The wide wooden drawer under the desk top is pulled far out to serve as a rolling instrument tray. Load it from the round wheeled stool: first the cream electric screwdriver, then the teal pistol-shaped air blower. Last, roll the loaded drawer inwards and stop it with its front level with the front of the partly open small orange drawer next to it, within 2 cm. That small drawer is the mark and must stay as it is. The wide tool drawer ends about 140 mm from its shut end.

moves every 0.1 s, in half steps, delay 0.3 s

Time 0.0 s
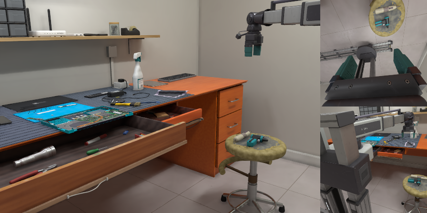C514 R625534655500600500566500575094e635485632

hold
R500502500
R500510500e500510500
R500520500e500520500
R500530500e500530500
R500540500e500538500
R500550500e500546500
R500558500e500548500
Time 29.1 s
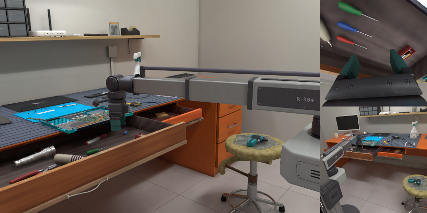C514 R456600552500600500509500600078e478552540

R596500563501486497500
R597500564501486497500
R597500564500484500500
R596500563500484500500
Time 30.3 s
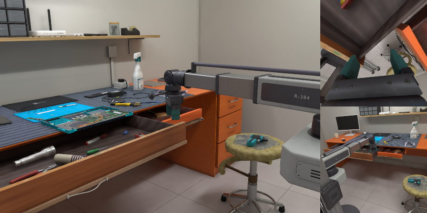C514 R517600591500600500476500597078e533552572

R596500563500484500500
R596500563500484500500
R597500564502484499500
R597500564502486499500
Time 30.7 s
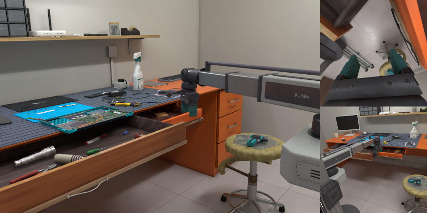C514 R537600603500600500465500594078e550552583

R596500565500486500500
R595500564500484500500
R597500564502484499500
R596500563501486497500
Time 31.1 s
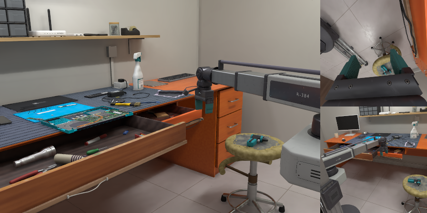C514 R557600616500600500455500589078e567552594

R596500563501486497500
R597500564500484500500
R597500564500484500500
R597500564500484500500
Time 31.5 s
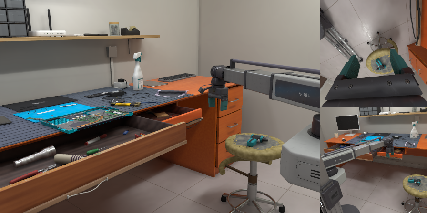C514 R577600629500600500445500584078e584552605

R596500563502486499500
R596500563502486499500
R596500563502484499500
R596500563500484500500
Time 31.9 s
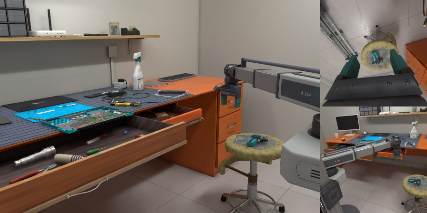C514 R597600642500600499436501577078e602552618

R593500562500486500500
R586500558500486500500
R577500552502488499500
R558500538502492499500
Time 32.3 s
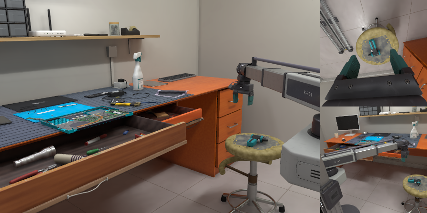C514 R617600655500600500428500569078e619552630

R541500525502494499500
R521500512
hold
R501500502
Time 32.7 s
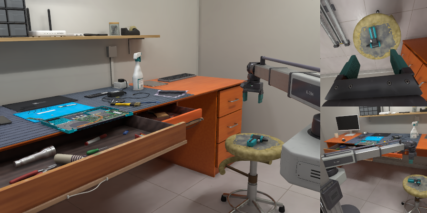C514 R634600665500600500422500562078e634552641

hold
R500500500
R500502500
R500510500e498510501
R500522500e498522501
R500534500e498534501
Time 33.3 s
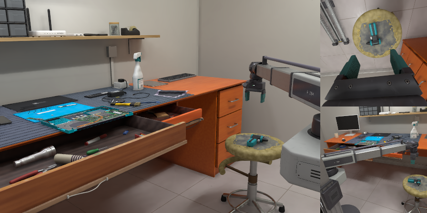C514 R635600667500600500421500562078e635552641

R500544500e498542501
R500554500e498546501
R500560500e498548501
R500560500e498548501
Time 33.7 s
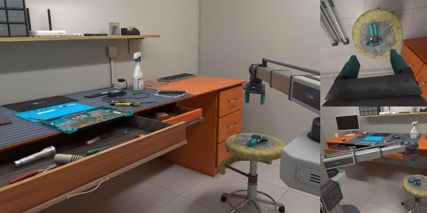C514 R635605667500600500421500562078e635558641

R500560500e498546501
R500560500e498546501
R500558500e498546501
R500560500e498546501
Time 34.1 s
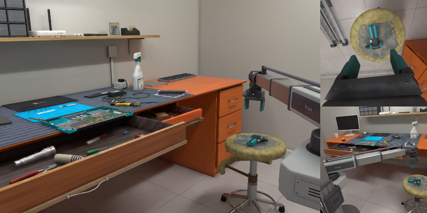C514 R635615667500600500421500562078e635568641

R500560500e498546501
R500558500e498546501
R500560500e498546501
R500560500e499548503
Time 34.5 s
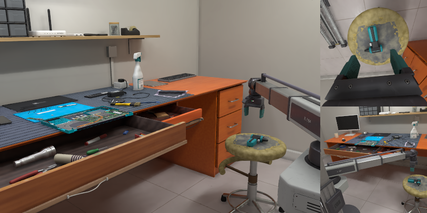C514 R635625667500600500421500562078e635578641

R500560500e499546503
R500560500e499546503
R500560500e499546503
R500558500e499546503
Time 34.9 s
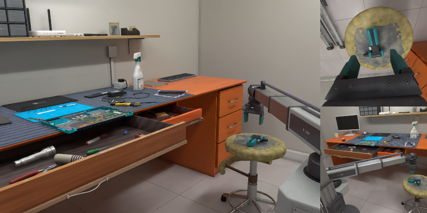C514 R635634667500600500421500562078e635585641

R500552500e499546503
R500542500e499542503
R500526500e499526503
R500510500
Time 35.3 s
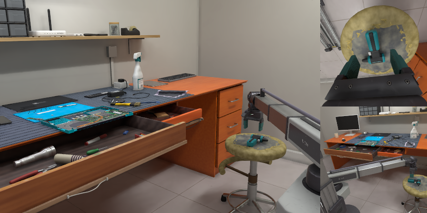C514 R635644667500600500421500562078e635595641

hold
hold
R500502500
R500512500e499512503
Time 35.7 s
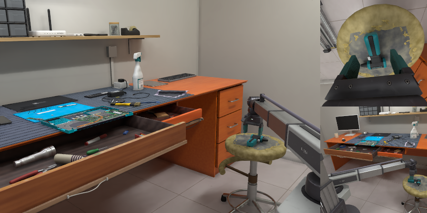C514 R635650667500600500421500562078e635601641

R500528500e499528503
R500544500e499540503
R500556500e499548503
R500558500e499548503
R500554500e499548503
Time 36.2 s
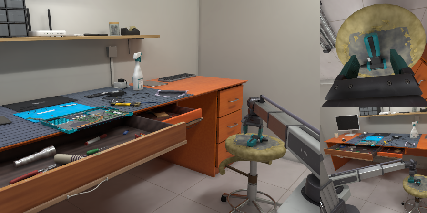C514 R635653667500600500421500562078e635604641

R500542500e499542503
hold
hold
R500498500
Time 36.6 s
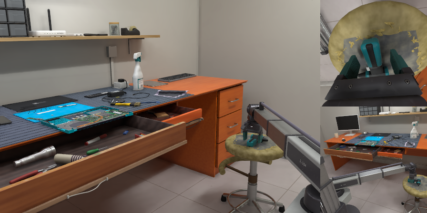C514 R635663667500600500421500562078e635614641

hold
hold
R500500500500500500460
R500502500500500500460
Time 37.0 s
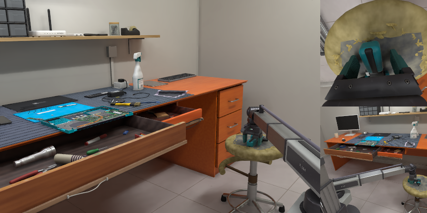C514 R635665667500600500421500562078e635617641

R500500500500500500460
R500500500
R500500500500500500460
R500502500500500500460
R500500500500500500460
R500500500500500500460
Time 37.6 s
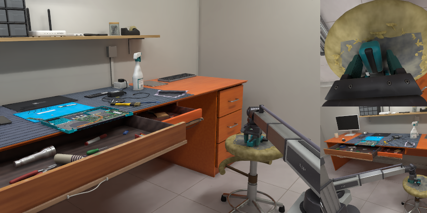C514 R635665667500600500421500562058e635617641

R500500500500500500490
R500500500500500500490
R500500500500500500490
hold
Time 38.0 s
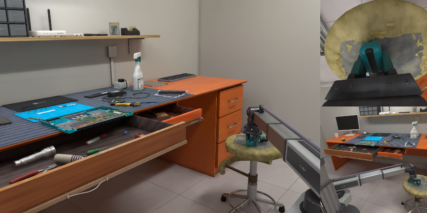C514 R635666667500600500421500562040e635617641

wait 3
R500498500
R500492500e499492503
R500482500e499482503
R500472500e498472501
R500464500e498464501
R500454500e498458501
R500446500e498454501
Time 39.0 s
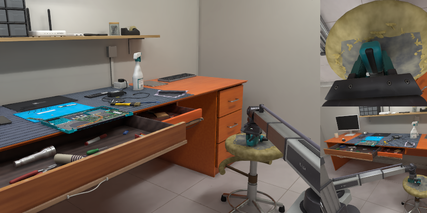C514 R635664667500600500421500562040e635615641

R500438500e498452501
R500436500e500454500
R500438500e500454500
R500436500e500454500
